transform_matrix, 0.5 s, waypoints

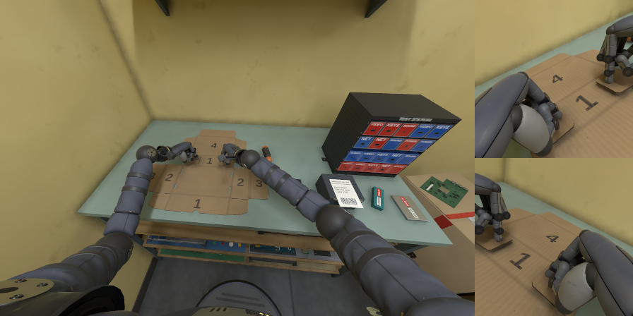R 642 145 23, 14 47 -87, 90 32 31, 0, tips 21 44 81, 17 47 124, 6 44 74, -10 40 66, -22 39 59. L 634 270 23, 19 -45 -87, -93 21 -31, 0, tips 21 -44 81, 17 -48 125, 6 -43 74, -10 -40 66, -22 -39 59. Base. Head 7 46. Camera 130 10 571, 69 8 -72, 12 -99 0
right matrix: -0.424 0.895 0.137 0.642 0.826 0.320 0.465 0.145 0.372 0.310 -0.875 0.023; gripper: 0.000; thumb: 0.021 0.044 0.081; index: 0.017 0.047 0.124; middle: 0.006 0.044 0.074; ring: -0.010 0.040 0.066; little: -0.022 0.039 0.059
left matrix: -0.325 -0.927 0.186 0.634 -0.868 0.214 -0.449 0.270 0.376 -0.307 -0.874 0.023; gripper: 0.000; thumb: 0.021 -0.044 0.081; index: 0.017 -0.048 0.125; middle: 0.006 -0.043 0.074; ring: -0.010 -0.040 0.066; little: -0.022 -0.039 0.059
base: 0.000 0.000 0.000
head: 0.120 0.800

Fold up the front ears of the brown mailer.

right matrix: -0.424 0.894 0.143 0.606 0.865 0.353 0.357 0.102 0.269 0.275 -0.923 0.095; thumb: 0.022 0.045 0.080; index: 0.017 0.048 0.125; ring: -0.010 0.040 0.067
left matrix: -0.325 -0.928 0.184 0.593 -0.907 0.250 -0.339 0.308 0.269 -0.277 -0.922 0.095; index: 0.017 -0.047 0.125; middle: 0.006 -0.043 0.075; little: -0.022 -0.039 0.060
base: 0.000 0.000 -0.001
